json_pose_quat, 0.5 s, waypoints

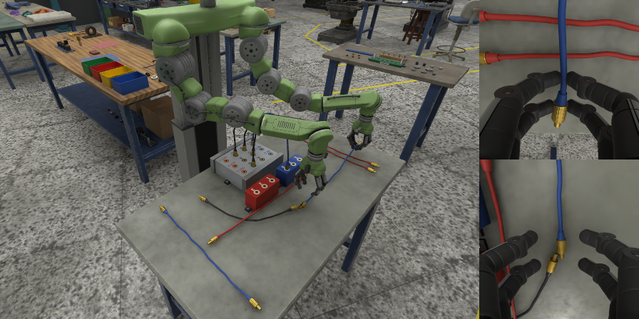R 578 60 83, 0 -1 -100, 99 11 0, 44, tips 19 -30 147, 18 30 147, -18 30 147, -18 -30 147. L 525 513 54, 0 1 -100, -99 -12 0, 2, tips 18 13 144, 18 -5 146, -18 -11 145, -18 15 146. Base. Camera 1033 -679 852, -61 51 -60, 64 76 -1
{"right": {"position": [0.578, 0.060, 0.083], "rotation": [0.006, 0.667, 0.745, -0.003], "gripper": 0.044, "thumb": [0.019, -0.030, 0.147], "index": [0.018, 0.030, 0.147], "middle": [-0.018, 0.030, 0.147], "ring": [-0.018, -0.030, 0.147]}, "left": {"position": [0.525, 0.513, 0.054], "rotation": [0.005, -0.747, 0.665, 0.005], "gripper": 0.002, "thumb": [0.018, 0.013, 0.144], "index": [0.018, -0.005, 0.146], "middle": [-0.018, -0.011, 0.145], "ring": [-0.018, 0.015, 0.146]}, "base": [0.000, 0.000, 0.000]}

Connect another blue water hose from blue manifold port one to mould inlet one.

{"right": {"position": [0.580, 0.058, 0.036], "rotation": [0.005, 0.663, 0.748, -0.004], "gripper": 0.011, "thumb": [0.019, -0.017, 0.145], "index": [0.018, 0.015, 0.144], "middle": [-0.018, 0.015, 0.144], "ring": [-0.018, -0.015, 0.144]}, "left": {"gripper": 0.000, "thumb": [0.018, -0.028, 0.113], "index": [0.018, 0.048, 0.087], "middle": [-0.018, 0.041, 0.093], "ring": [-0.018, -0.041, 0.092]}}
